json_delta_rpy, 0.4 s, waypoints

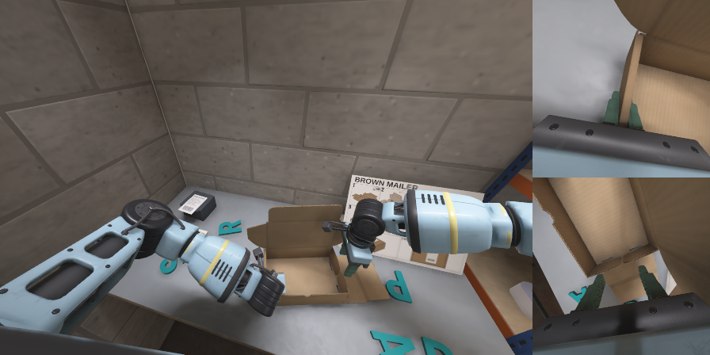R 422 -204 119, 1 1 -100, 100 -3 1, 60. L 386 46 29, 53 7 -84, 15 -99 2, 9. Base. Camera 96 10 660, 81 9 -58, 11 -99 0

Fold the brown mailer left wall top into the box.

{"right": {"position": {"x": 2.7, "y": -30.7, "z": 2.3}, "rotation": {"roll": 0.7, "pitch": 0.9, "yaw": -17.9}, "grip": 0.62}, "left": {"position": {"x": -3.2, "y": 7.6, "z": -2.0}, "rotation": {"roll": -0.2, "pitch": 0.1, "yaw": 0.0}, "grip": 0.00}}
